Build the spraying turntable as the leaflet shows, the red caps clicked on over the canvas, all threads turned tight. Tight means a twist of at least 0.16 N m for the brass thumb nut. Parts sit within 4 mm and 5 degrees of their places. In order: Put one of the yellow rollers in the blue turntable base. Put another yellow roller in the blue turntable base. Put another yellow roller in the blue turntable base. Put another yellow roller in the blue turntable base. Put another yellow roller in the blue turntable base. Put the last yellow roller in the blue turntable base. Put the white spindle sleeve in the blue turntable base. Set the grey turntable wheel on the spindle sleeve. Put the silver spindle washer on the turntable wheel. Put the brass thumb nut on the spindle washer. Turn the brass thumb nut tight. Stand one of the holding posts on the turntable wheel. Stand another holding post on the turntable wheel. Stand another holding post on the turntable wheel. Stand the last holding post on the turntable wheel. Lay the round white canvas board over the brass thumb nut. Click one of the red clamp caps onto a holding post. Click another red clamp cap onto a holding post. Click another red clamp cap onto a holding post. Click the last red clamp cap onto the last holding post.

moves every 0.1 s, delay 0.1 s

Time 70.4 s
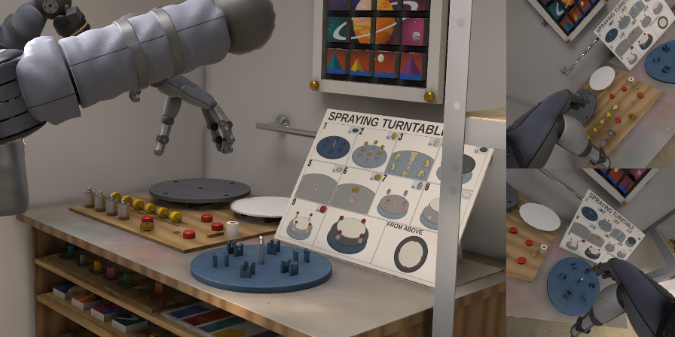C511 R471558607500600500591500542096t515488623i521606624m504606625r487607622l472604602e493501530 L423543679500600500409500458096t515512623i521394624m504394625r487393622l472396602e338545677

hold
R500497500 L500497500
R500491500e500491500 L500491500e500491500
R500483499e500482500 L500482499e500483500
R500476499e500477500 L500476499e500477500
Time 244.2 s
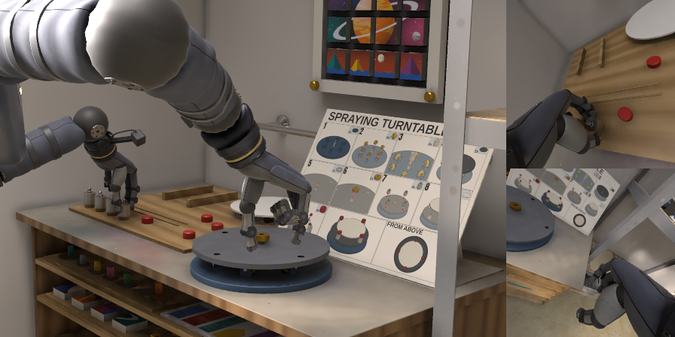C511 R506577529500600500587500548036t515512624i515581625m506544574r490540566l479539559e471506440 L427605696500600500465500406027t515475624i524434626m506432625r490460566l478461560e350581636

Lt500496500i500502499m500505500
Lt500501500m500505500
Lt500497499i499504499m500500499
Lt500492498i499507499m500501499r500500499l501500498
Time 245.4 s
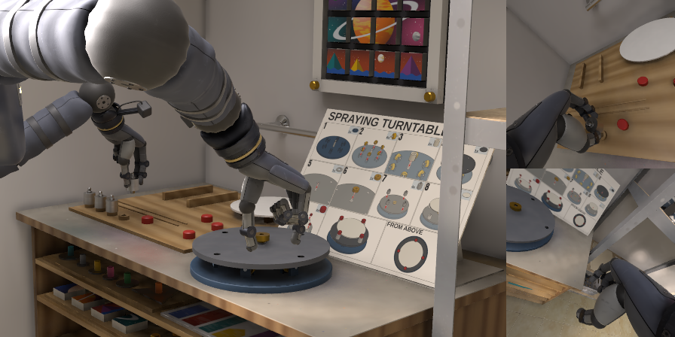C511 R505577529500600500588500548036t515512624i515581625m506544574r490540566l479539559e471506440 L435589691500600500458500409021t515472624i525436626m506436625r490460560l479461554e356579644

L544496473500511500500m500504498r500499498l500499498
L543499471499512500500
L542500469499512500500
L539500465500513500500m500504499r500499499l500499499
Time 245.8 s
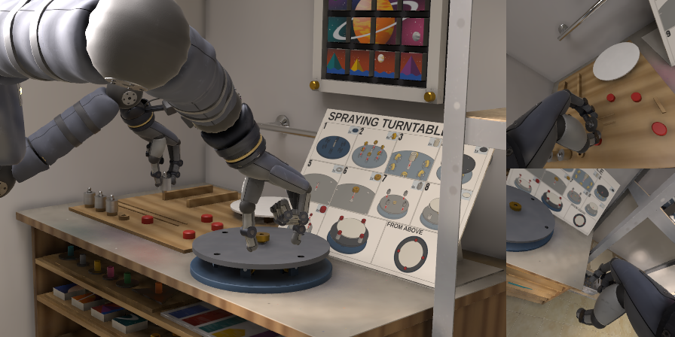C511 R506577529500600500587500548036t515512624i515581625m506544574r490540566l479539559e471506440 L454587679500600500443500418021t515472624i524436626m506436625r490460558l479460552e369579648

L535500461500513499500
L532500459500513499500
L531499458500514499500r499499499l500499499
L530499458499514500500
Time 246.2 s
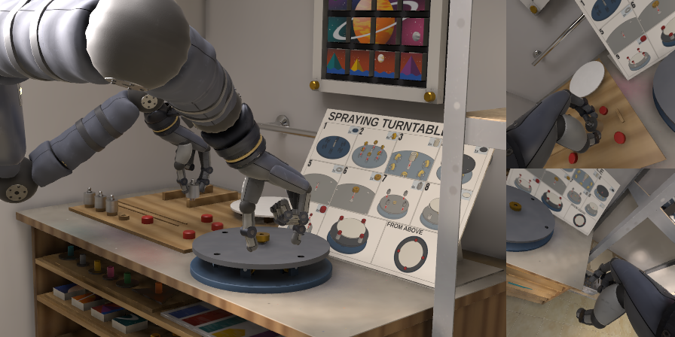C511 R506577529500600500587500548036t515512624i515581625m506544574r490540566l479539559e471506440 L469587662500600500427500431021t515472624i524436626m506436625r490459557l478459551e381581646

L530500457499513500500e525500493
L530500457500513499500
L530500458500513499500
L530499457499513500500
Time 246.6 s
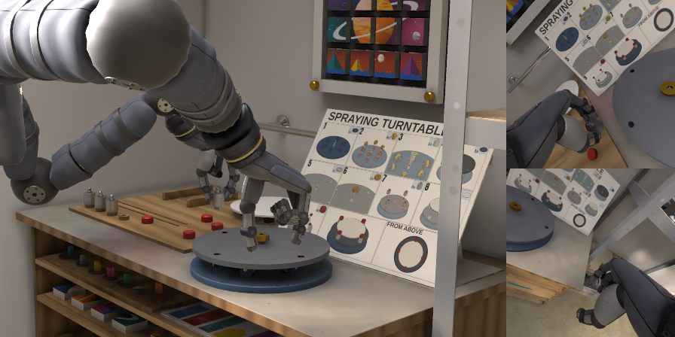C511 R506577529500600500587500548036t515512624i515581625m506544574r490540566l479539559e471506440 L483587643500600500415500447021t515472624i524436626m506436625r490458556l478458551e393581642

L530499457499513500500
L530499457500513499500
L530499457500512499500e528492492
L530499458500511500500e529487499
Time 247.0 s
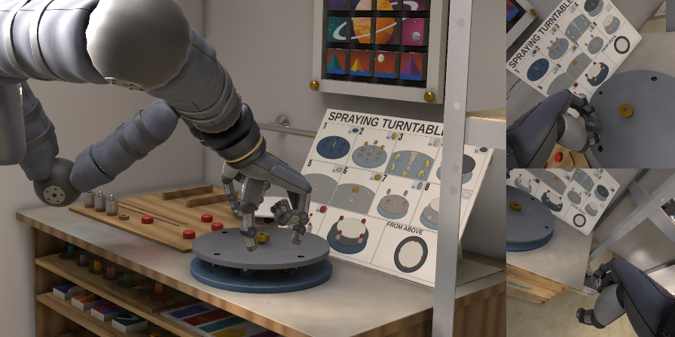C511 R506577529500600500587500548036t515512624i515581625m506544574r490540566l479539559e471506440 L496587624500600500406500465021t515472624i524436626m506436625r490458556l478458551e405580636

L530500458499511500500e531483504
L530500457499510499500e532478506
L530501458499508499500e533476503
L528504461e530483490
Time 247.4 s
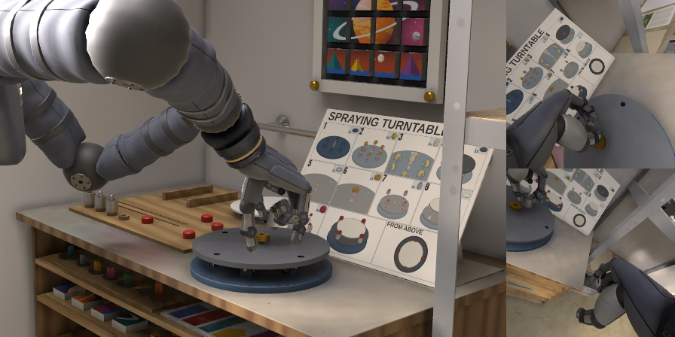C511 R506577529500600500587500548036t515512624i515581625m506544574r490540566l479539559e471506440 L510587605500600500402500480021t515472624i524436626m506436625r490458556l478458551e419572636

L524508465500501500500e523491478
L516512477
L507513490
L501510498
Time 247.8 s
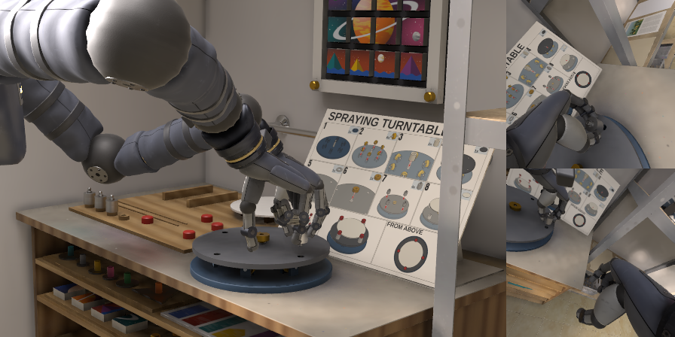C511 R506577529500600500588500548036t515512624i515581625m506544574r490540566l479539559e471505440 L519591592499600501402499483021t515472624i524436626m506436625r490458556l478458551e430567630

hold
hold
hold
L501500500
